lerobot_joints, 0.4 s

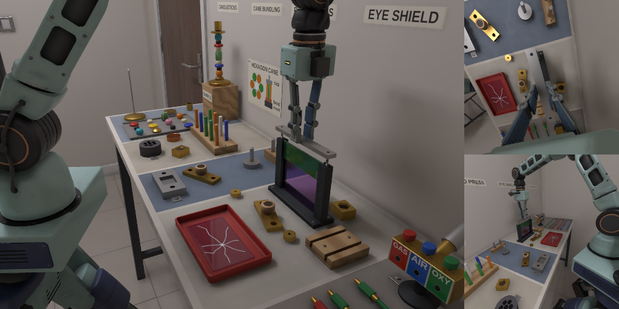R joints -3 29 16 79 -8 73 85, 562 127 187, 0 0 -100, 91 41 0, 21. Torso joints 345. Base. Camera 399 -592 461, 1 91 -41, 100 -2 -1
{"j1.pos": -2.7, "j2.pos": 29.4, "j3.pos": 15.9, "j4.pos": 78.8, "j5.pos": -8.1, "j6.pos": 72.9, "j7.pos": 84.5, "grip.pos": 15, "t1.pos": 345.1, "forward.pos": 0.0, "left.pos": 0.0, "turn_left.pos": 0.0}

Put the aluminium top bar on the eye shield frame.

{"j1.pos": -2.8, "j2.pos": 29.7, "j3.pos": 15.7, "j4.pos": 79.8, "j5.pos": -8.2, "j6.pos": 71.6, "j7.pos": 85.1, "grip.pos": 8, "t1.pos": 345.1, "forward.pos": -0.1, "left.pos": 0.0, "turn_left.pos": 0.0}
